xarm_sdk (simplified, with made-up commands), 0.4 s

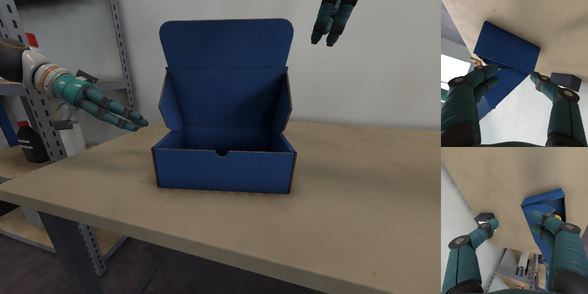R 544 -177 1046, 37 3 -93, -85 41 -33, 53, tips 0 -36 145, 12 34 147, -12 34 146. L 567 176 884, 3 -87 -49, 95 17 -26, 53, tips 0 35 146, 12 -34 146, -12 -34 146. Base. Head 0 22. Camera 192 0 976, 93 0 -37, 0 -100 0
right.set_servo_cartesian([544.5, -176.8, 1046.3, -160.5, 10.5, -112.2])
right.set_gripper_position(357)
right.move_thumb(0.0, -36.0, 145.1)
right.move_index(11.5, 34.2, 146.5)
right.move_middle(-11.5, 34.0, 146.4)
left.set_servo_cartesian([567.1, 176.4, 884.2, -151.8, 56.5, 124.4])
left.set_gripper_position(355)
left.move_thumb(0.0, 35.3, 145.6)
left.move_index(11.5, -34.4, 146.4)
left.move_middle(-11.5, -34.5, 146.2)
base.move(0.0, 0.0, 0.0)
head.move(-0.1, 21.9)

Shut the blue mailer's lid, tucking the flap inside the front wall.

right.set_servo_cartesian([564.4, -170.9, 1073.4, -162.2, 0.3, -93.0])
right.set_gripper_position(358)
right.move_thumb(0.0, -36.4, 145.2)
right.move_index(11.5, 34.4, 146.5)
right.move_middle(-11.5, 34.4, 146.2)
left.set_servo_cartesian([570.1, 186.7, 872.6, -149.6, 60.4, 115.0])
left.set_gripper_position(359)
left.move_index(11.5, -34.4, 146.3)
left.move_middle(-11.5, -34.1, 146.1)
base.move(0.1, -0.2, 0.0)
